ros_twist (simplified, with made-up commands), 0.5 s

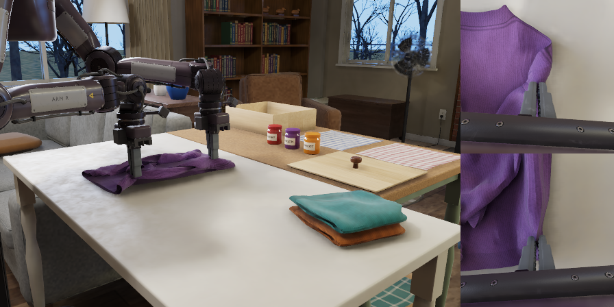R 300 -75 50, 2 -5 -100, 37 -93 6, 4. L 529 19 53, 3 -7 -100, 37 -93 7, 3. Base. Camera 223 -1118 367, 29 92 -26, 95 -30 0

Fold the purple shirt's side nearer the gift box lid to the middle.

right_twist: {linear: {x: -0.016, y: 0.045, z: 0.018}, angular: {x: -0.16, y: -0.06, z: 0.00}}
right_gripper: {position: 0.005}
left_twist: {linear: {x: -0.017, y: 0.043, z: 0.023}, angular: {x: -0.23, y: -0.10, z: 0.00}}
left_gripper: {position: 0.004}
cmd_vel: {linear: {x: 0.000, y: 0.000}, angular: {z: 0.000}}
